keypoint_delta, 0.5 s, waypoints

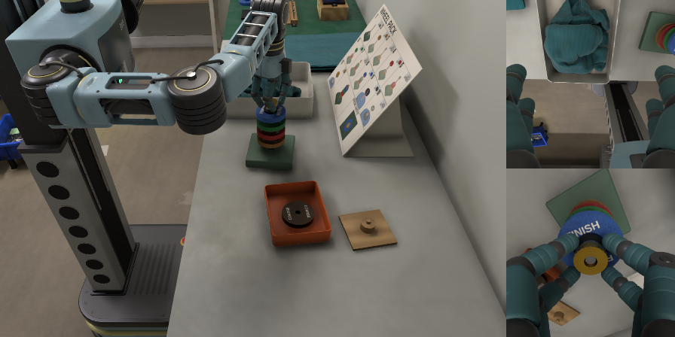R 28 540 861, 0 100 0, 57 0 82, 20, tips 18 -18 131, 19 18 131, -19 19 131, -19 -18 131. L 37 319 1109, 0 100 0, -1 0 -100, 112, tips 19 66 131, 19 -66 131, -19 -66 131, -19 66 131. Base. Camera 716, -2 66 75, 100 3 0

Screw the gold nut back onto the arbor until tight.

R500500500508499510494499490t500506500i500493500m500493500r500507500 L500500500 B500500500
